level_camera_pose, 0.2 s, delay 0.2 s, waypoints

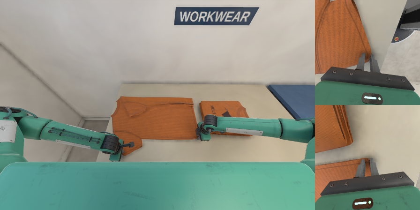R 290 722 268, 1 100 0, -1 0 -100, 15. L -228 723 156, 0 100 0, -1 0 -100, 16. Base. Head 0 53. Camera 737, 0 80 60, 100 0 0
R572681317501600500499500400015 L443681289500600500499500400016 B500500500 E500500

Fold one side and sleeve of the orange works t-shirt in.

R572681317500600499500499400004 L443681290500600500499500400005
